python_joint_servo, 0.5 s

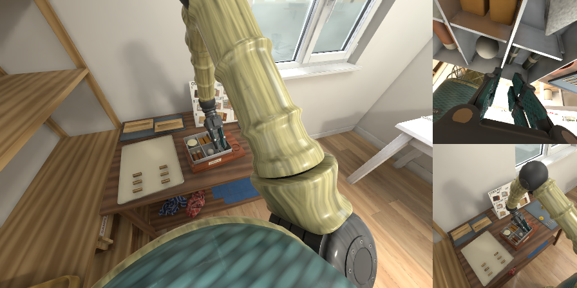R joints 133 1 -15 107 5 -73 -11, 543 -340 116, -71 11 -70, -15 -99 0, 24. Torso joints 582. Head -33 46. Camera 118 -44 652, 59 -38 -72, -54 -84 0
arm.servo_j([2.329, 0.017, -0.269, 1.867, 0.095, -1.276, -0.193])
arm.gripper.move(0.024)
torso.move(0.582)
head.move(-0.570, 0.798)

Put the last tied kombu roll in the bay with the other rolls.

arm.servo_j([2.394, 0.016, -0.272, 1.920, 0.108, -1.163, -0.202])
head.move(-0.568, 0.798)
